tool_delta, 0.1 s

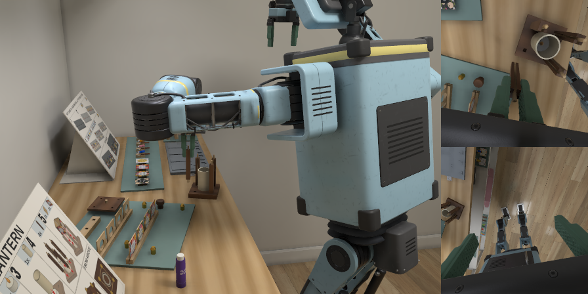R 229 87 1487, 0 100 0, 80 0 60, 110. L -99 415 1188, -1 100 0, 100 1 -3, 13. Base. Camera 578, 0 31 95, 100 -1 0

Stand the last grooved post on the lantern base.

R500500501500500500500 L521518524499501508487 B500500500
